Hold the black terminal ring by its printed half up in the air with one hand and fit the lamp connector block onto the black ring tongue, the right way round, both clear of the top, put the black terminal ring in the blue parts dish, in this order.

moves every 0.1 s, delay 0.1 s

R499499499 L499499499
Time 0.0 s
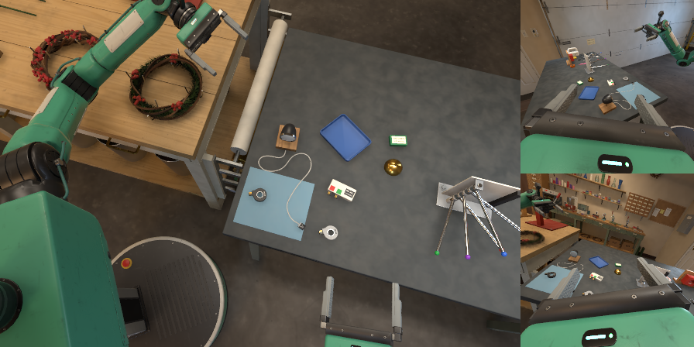C571 R548670257517512598589457490110e492730158 L481678391575519437434526429110e366711390

R499497499 L499497498
R499492498e500493501 L499492498e501493500
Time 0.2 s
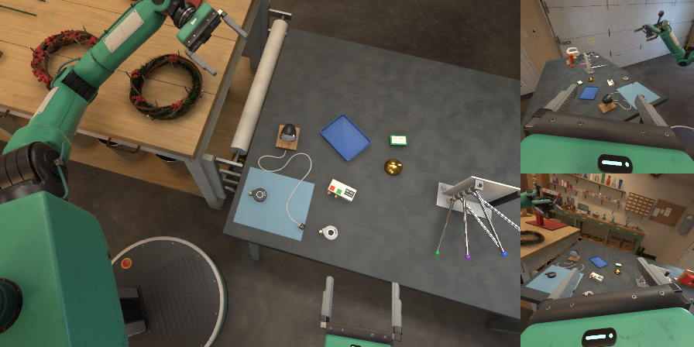C571 R548669257517512598590457490110e493730158 L481677391575519437434526429110e366711390

R499486498e499486501 L499485499e501485500
R499480498e500480501 L499479499e501480500
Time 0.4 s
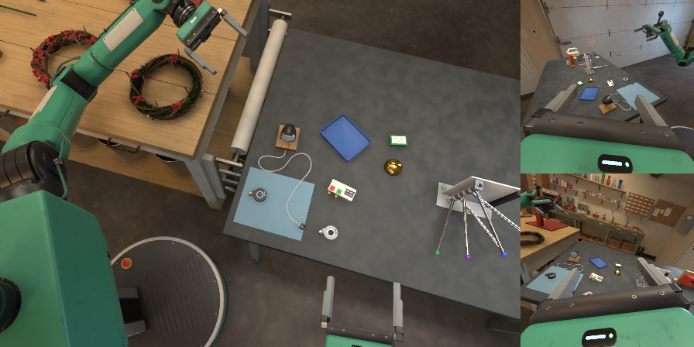C571 R548666257517512598590457490110e492727158 L481674391575519437434526429110e366707390

R499475499e503477501 L499475498e502477502
R499473499e504476501 L499473498e502476502
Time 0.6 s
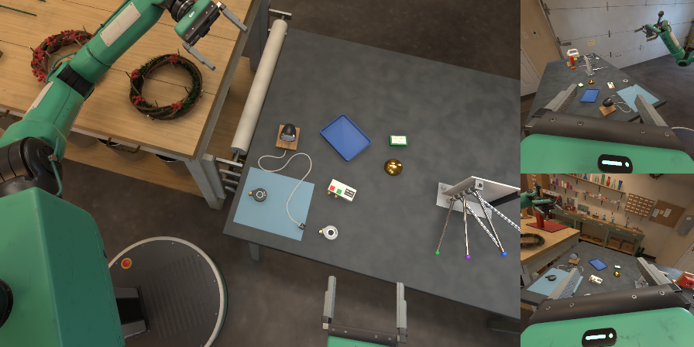C571 R548661257517512598589457490110e493722158 L481669391575519437434526429110e366702390

R499476499e502478501 L499476499e502478501
R499478498e501479501 L499477499e502479501
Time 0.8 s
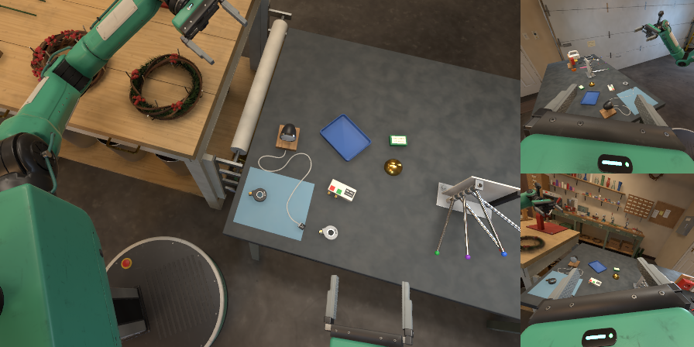C571 R548656257517512598590457490110e493717158 L481664391575519437434526429110e366697390

R499480498e500480501 L499479498e502480500
R500480499e500480501 L499479498e501480500
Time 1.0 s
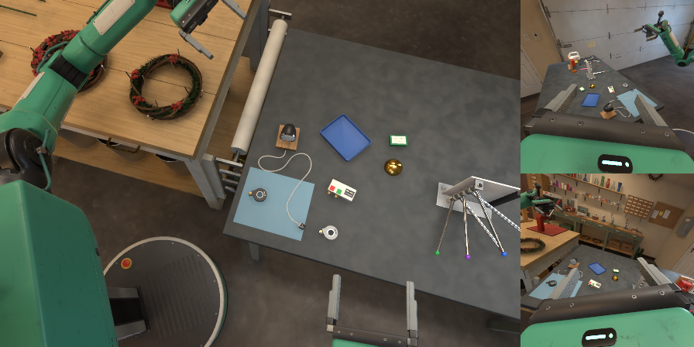C571 R548651257517512598590457490110e493712158 L481659391575519437434526429110e367693390

R500478499e501479501 L499478499e502479501
R499478498e501479501 L499478499e502479501
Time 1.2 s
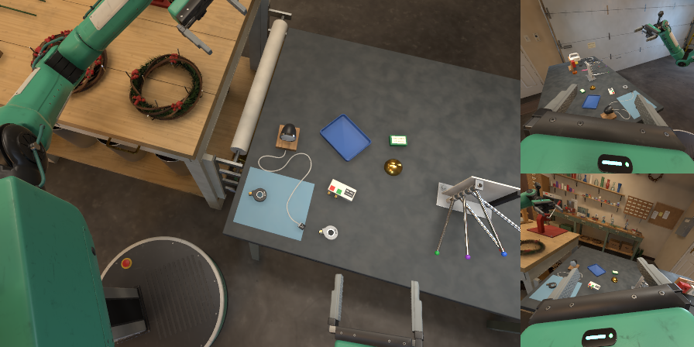C571 R549647257517512598590457490110e494708158 L481655391575519437434526429110e367689390

R499479498e500480501 L499479498e501480500
R499479499e500480501 L499479498e501479500
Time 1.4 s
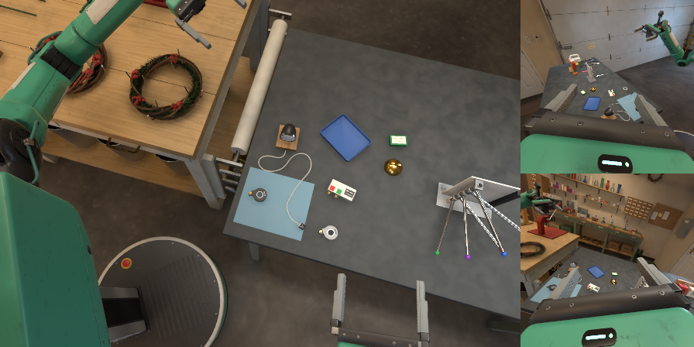C571 R548642257517512598590457490110e494703158 L481650391575519437434526429110e367684390

R499479499e500480501 L499479499e502479500
R499482498e499481500 L499481499e501480500
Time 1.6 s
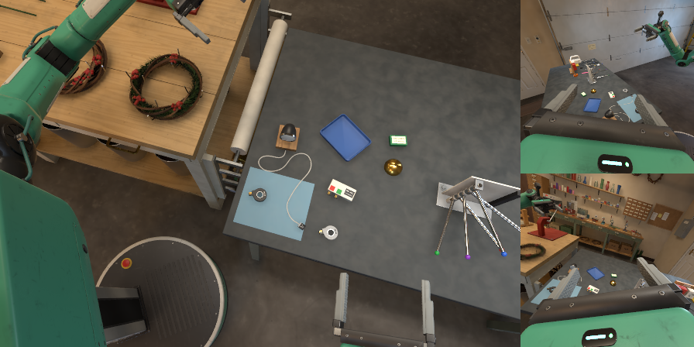C571 R548638257517512598590457490110e493699158 L481646391575519437434526429110e366680390

R499486498e496484500 L499485498e501483498
Re497491501 L499492498e501491499
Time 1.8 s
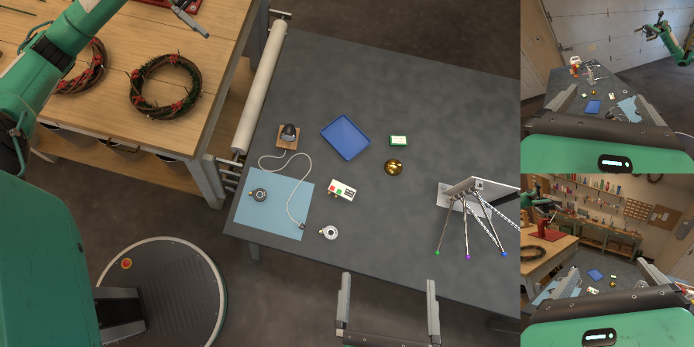C571 R548635257517512598590457490110e493695158 L481643391575519437434526429110e366676390

hold
hold
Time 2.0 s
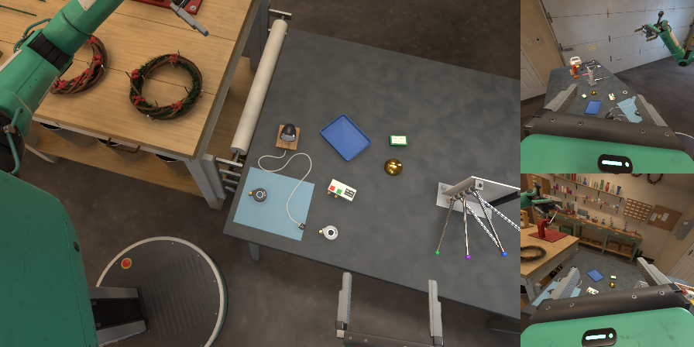C571 R548635257517512598590457490110e492695157 L481642391575519437434526429110e366675389

hold
R499498499
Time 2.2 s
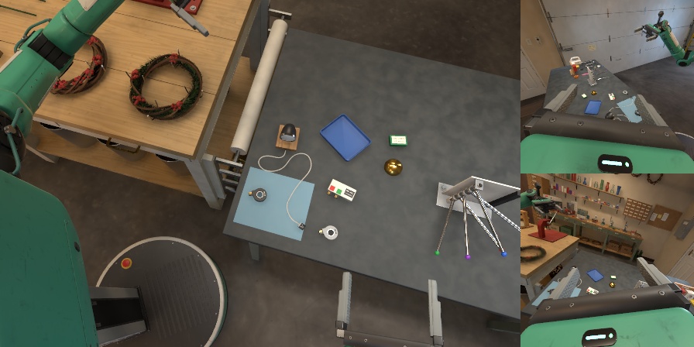C571 R549635257517512598590457490110e492695158 L481642391575519437434526429110e366675390

L499498498
R495505503499496501500 L500505492501500502500
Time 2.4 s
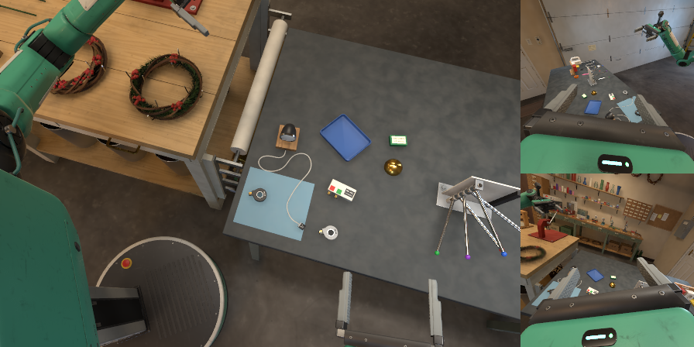C571 R548634257517512598590457490110e492695158 L481642391575519437434526429110e366675390

R490514511496492502491 L501514484502499504486
R487522517494488503500 L502523475502498507500
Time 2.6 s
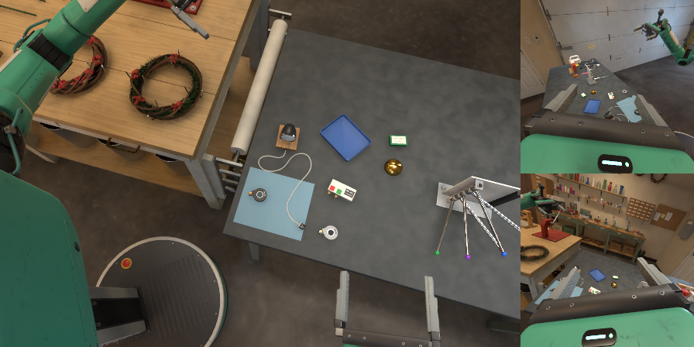C571 R547637259511515598591458496101e493694158 L482645388575522438434525429096e365676389

R484527521493485504492 L503530469503498509487
R483529522492484504500 L503534465504498510500
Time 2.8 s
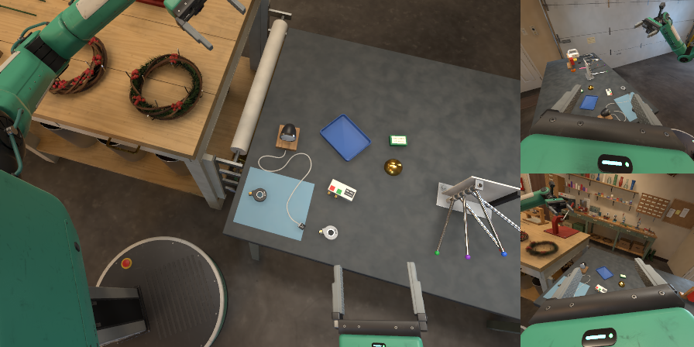C571 R543644264500521598592461508093e494694161 L482652382574528439434522429083e362676388

R482529522491484504491 L503535464504497511486
R482530522491484503500 L503535464504497511500
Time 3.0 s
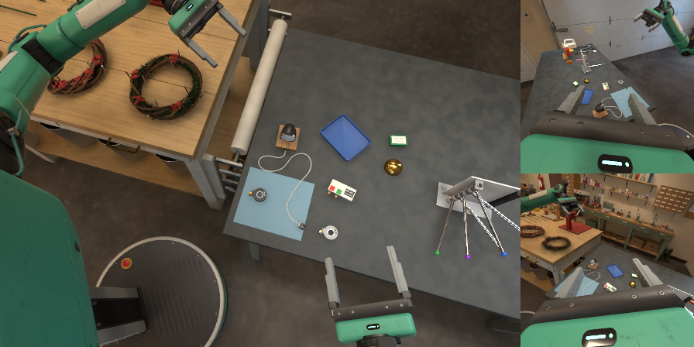C571 R540650269488527595591465522084e496693164 L483660374573536442433518428069e359675388

R482529522491484502491 L502535464504497510487
R482529522491484501500 L502536464503497510500
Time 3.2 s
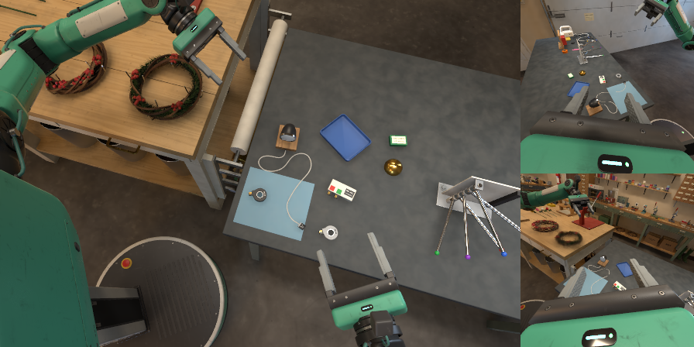C571 R536657274476533591588468535075e498692167 L484668366571543445434515427056e358674388

R483529522490484501491e511495527 L503535464503497511486
R483529523490484500500 L503535464504497511500
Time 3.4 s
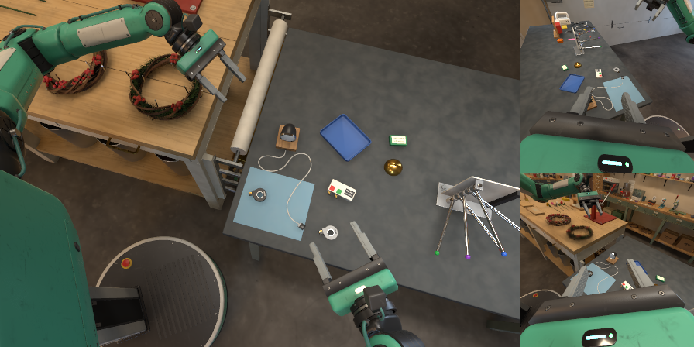C571 R533664280465539585583472548066e500691173 L485676358568550447434511426042e358672389

R482529523490484499491 L503535464504497510487
R482529522491484498500 L503535464504497510500e517512498
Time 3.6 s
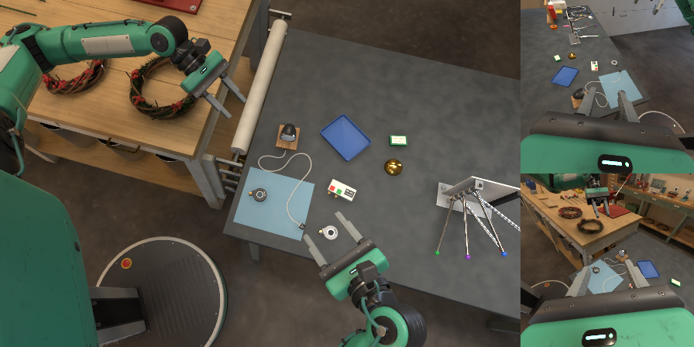C571 R529670285455545577576476560057e503690179 L486684350566557450435509424029e360672390

R483529522491484498500 L502535464504496510500e521520493
R482529522490484497500 L502535464504496510500
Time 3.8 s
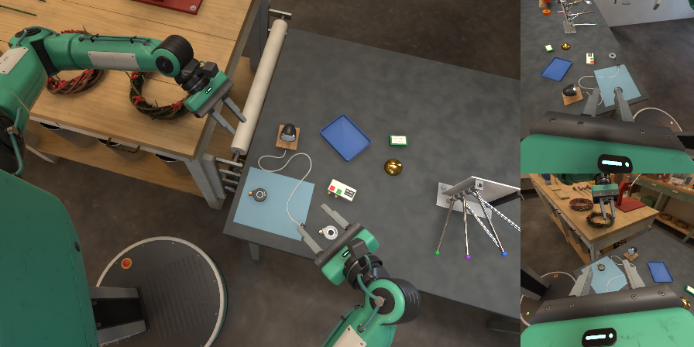C571 R525677290446551567568479570057e505688185 L487692343562563454437506423029e364676389

R482529522491484496500 L503534464504496510500
R483529522491485495500 L503531468504497509500
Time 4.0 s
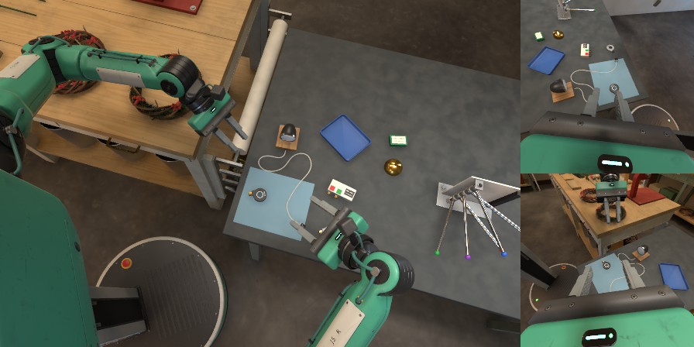C571 R522684295440557556558483579057e506686192 L488700335559569458439503421029e369682386

R483529522491485495500 L502526472503497508500
R482529522492485494500 L501520477502497506500
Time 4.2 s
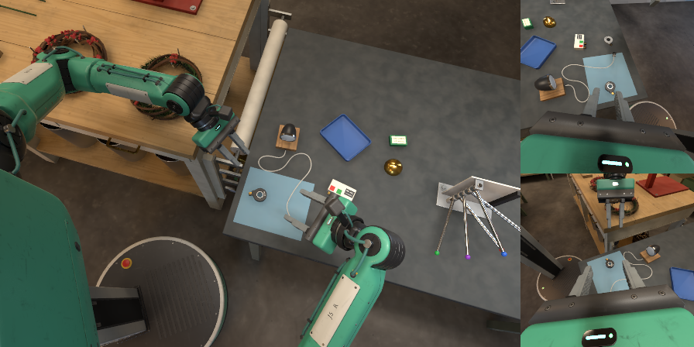C571 R518691300436563545548487587057e507684199 L489706329555573460441501420029e374687383

R482529522493484493500 L501516482502498505500e514519485
R482529522493484492500 L500509489e509515487
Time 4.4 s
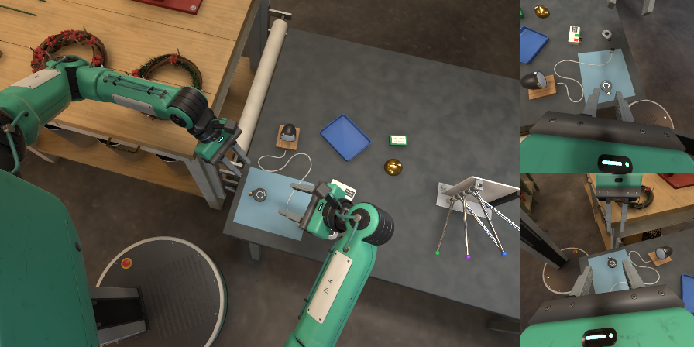C571 R514697306435568534537489592057e508682207 L489710325553576462442500419029e376691380

R482530521493485492500
R483531519494485492500
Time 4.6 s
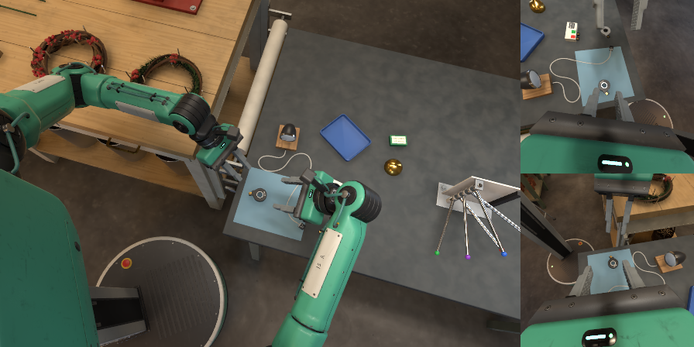C571 R511704310436573522525493597057e507679215 L489711324552576463442500418029e377692378

R484532517495485491500
R486534515496485490500
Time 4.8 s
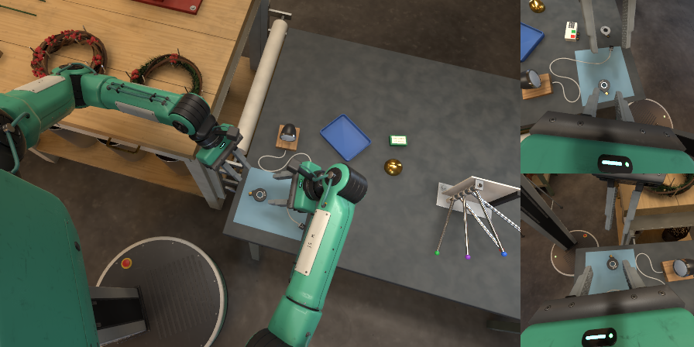C571 R507712315438578511513496599057e505677223 L489711325553576463442500419029e377692378

R487536512497485490500 L500499498
R489534507498486491500e487499526
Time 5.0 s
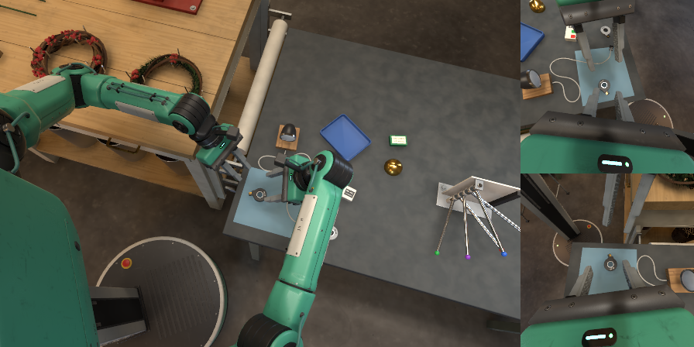C571 R505720318443582502501498600057e503676229 L489711325553576463442500419029e377692378

R491531503499488492500
R493525501499492495500
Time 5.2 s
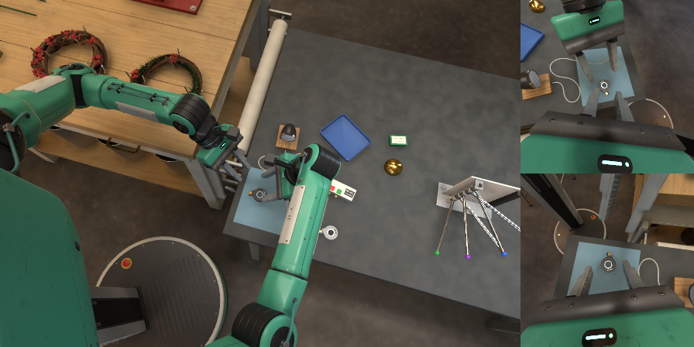C571 R503727319448585496491499600057e500677233 L489711325553576463442500419029e377693378

R495518499
R497509498500500499500
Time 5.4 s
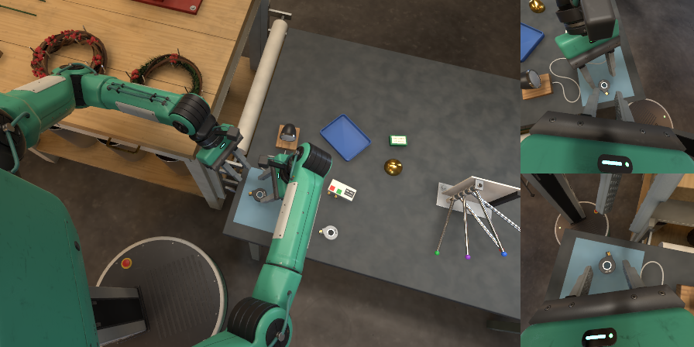C571 R502731319450586494488500599057e499677235 L489711325553576463442500419029e377693378

R499503498
hold
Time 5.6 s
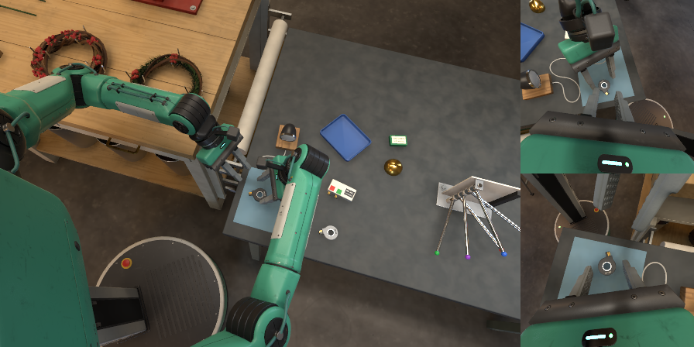C571 R502732319450586494489500599057e499677234 L489711324553576463442500419029e377693378

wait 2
L499499499
hold
R499498497 L498498498
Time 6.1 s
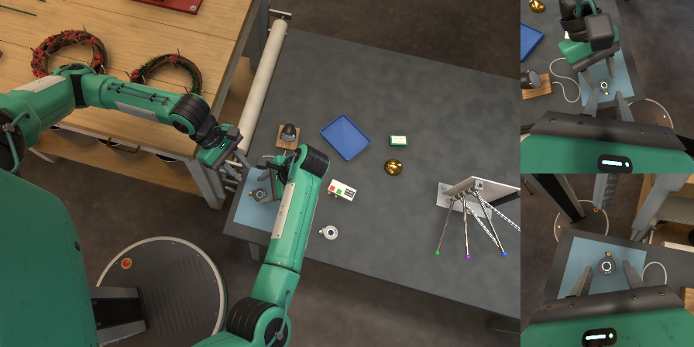C571 R502732319450586494489500599057e499678234 L489711325553576463442500419029e377692378

hold
R499498498
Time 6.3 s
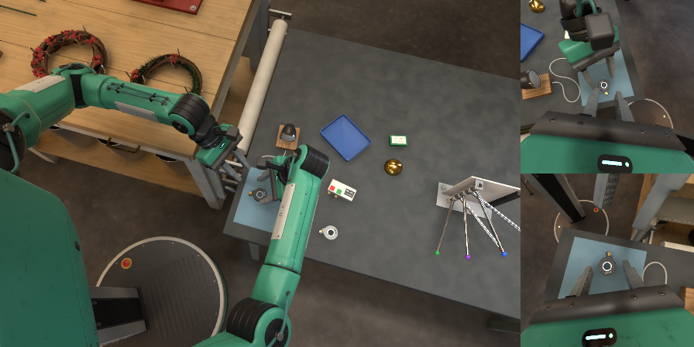C571 R502732319450586494489500599057e499678234 L489711324553576463442500419029e377692378

hold
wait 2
L500499498
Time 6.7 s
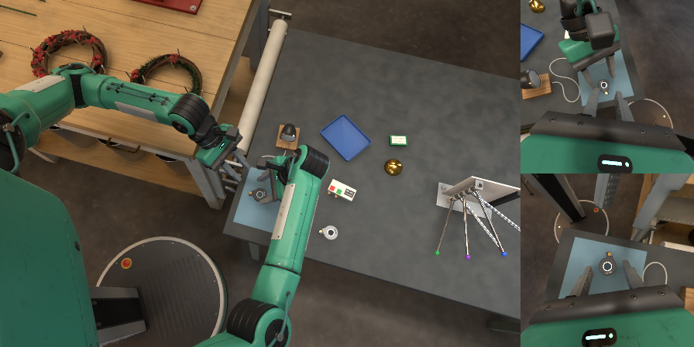C571 R502732319450586494489500599057e499678234 L489711324553576463442500419029e377692378

hold
hold
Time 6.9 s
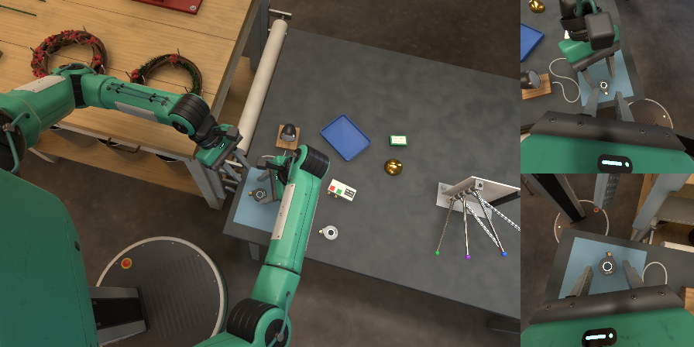C571 R502732319450586494489500599057e499678234 L489711324553576463442500419029e377693378

hold
R499507498500501500500
R499515497500502500500
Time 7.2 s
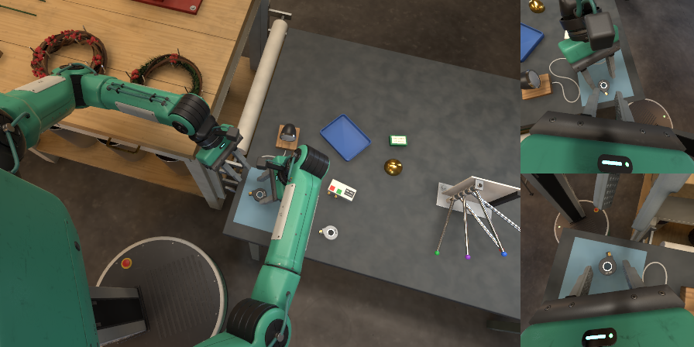C571 R502732319450586494489500599057e499678234 L489711324553576463442500419029e377693378

R498515497
R497510498
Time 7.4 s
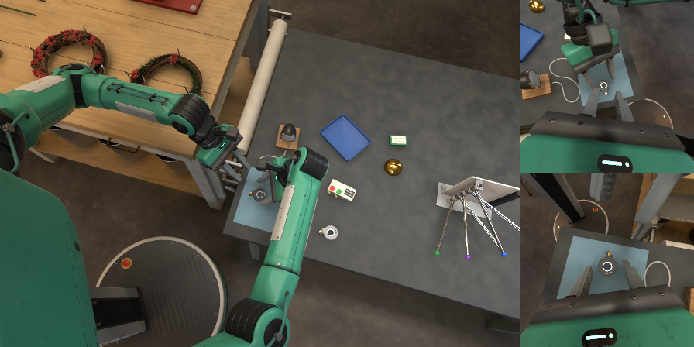C571 R502737318450586495491501600057e498679234 L489711324553576463442500419029e377693378

R497507499
R498505498
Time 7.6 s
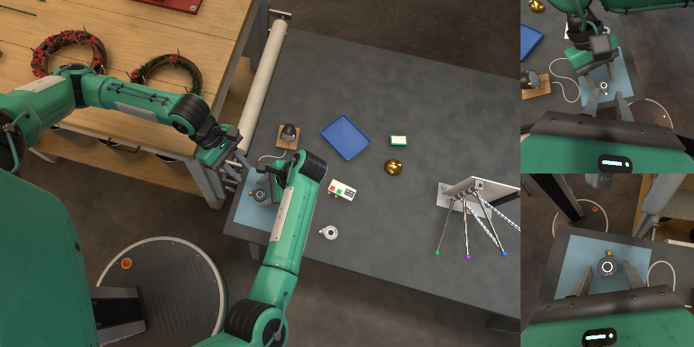C571 R501739318450586495491500600057e497680234 L489711324553576463442500419029e377693378

R499502498
hold
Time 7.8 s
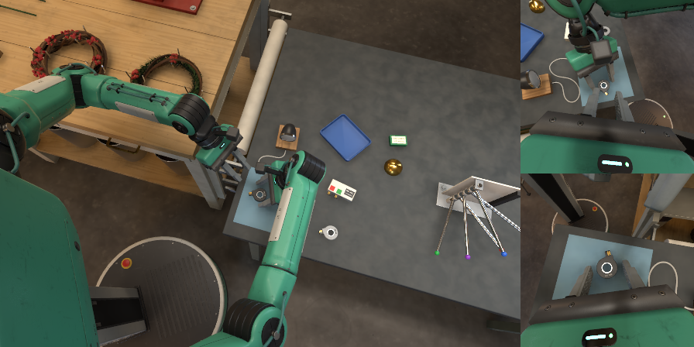C571 R501740318450586495491500600057e497680234 L489711324553576463442500419029e377693378

hold
hold
R499499498500501500460
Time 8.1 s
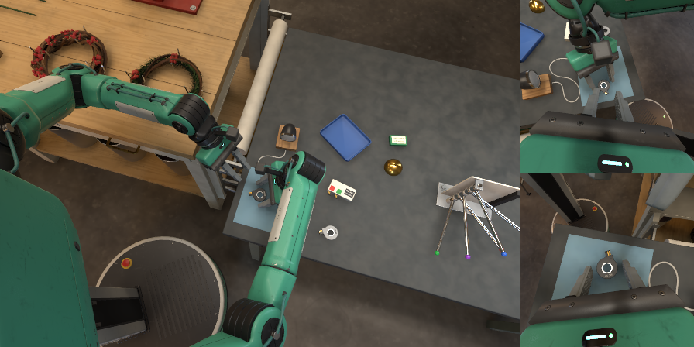C571 R501740318450586495490500600057e497680234 L489711324553576463442500419029e377693378

R499499498500501500460
R500499499500500499460
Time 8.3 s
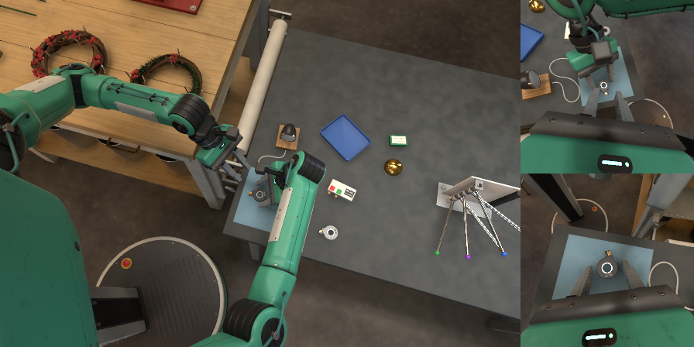C571 R501740318450586495491500600039e497680233 L489711324553576463442500419029e377693378

R499499499500499499490
R499499499500500500490 L499499499
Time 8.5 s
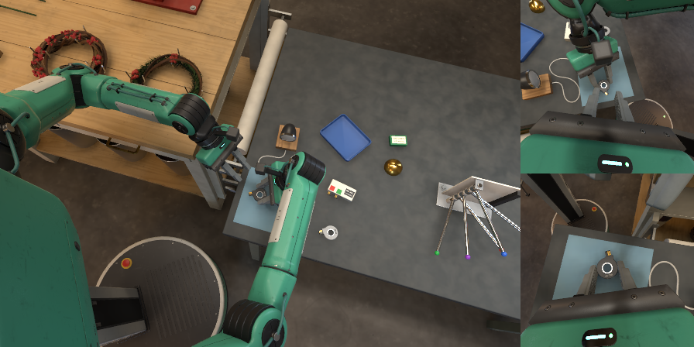C571 R501740318450587495491500600038e497680234 L489711324553576463442500419029e377693378

R499499499500500500490
hold
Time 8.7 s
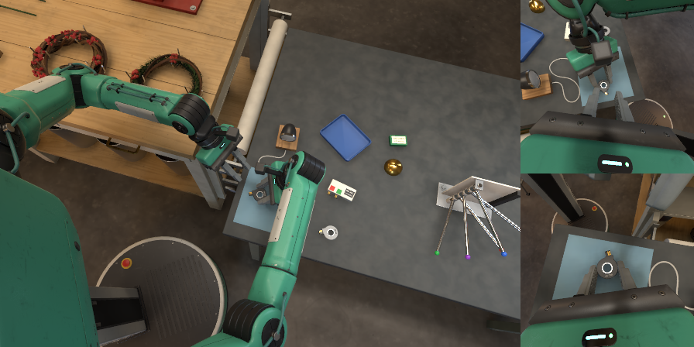C571 R501740318450587495491500600038e497680234 L489711324553576463442500419029e377692378

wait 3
R500488498501501500500
R501476497501503500500
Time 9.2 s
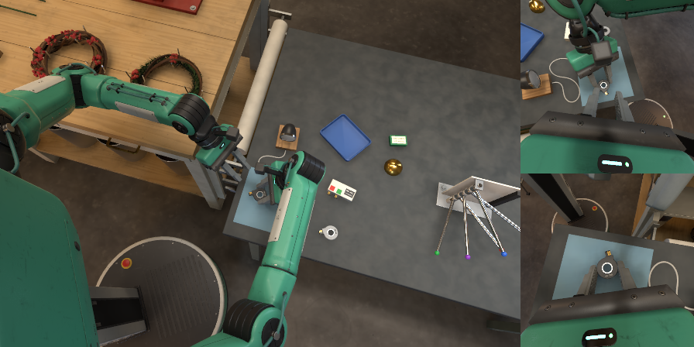C571 R501739318450587495491500600038e498680233 L489711324553576463442500419029e377692378

R506465493500508500500
R513460487500515500500e514500477 L501499497
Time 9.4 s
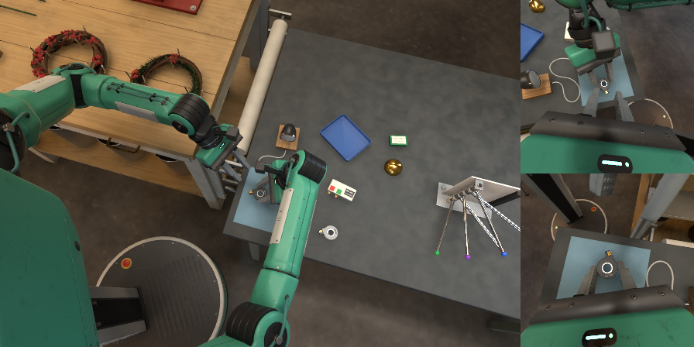C571 R501733318450587497494500600038e501679229 L489711324553576463442500419029e377692378

R522464479500518501500 L509501491e513514488
R530473471500519501500 L518503485e523527474
